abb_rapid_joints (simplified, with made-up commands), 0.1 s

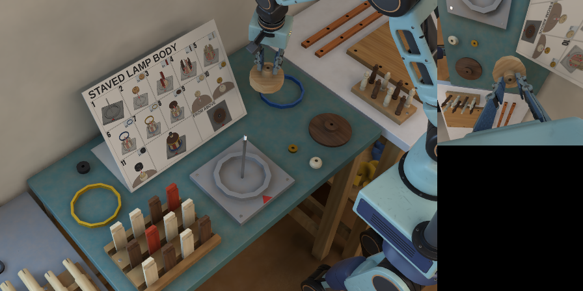R joints -34 28 -29 105 3 44 64, 529 45 1007, 13 -17 -98, 84 54 2, 29. Torso joints 394. Base. Camera -230 828 2028, 48 -39 -78, -62 -78 1
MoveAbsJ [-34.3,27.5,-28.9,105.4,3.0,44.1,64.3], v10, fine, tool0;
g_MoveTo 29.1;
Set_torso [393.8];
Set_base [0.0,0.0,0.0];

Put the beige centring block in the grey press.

MoveAbsJ [-44.2,22.9,-32.2,109.1,0.4,48.5,78.5], v400, fine, tool0;
g_MoveTo 20.1;
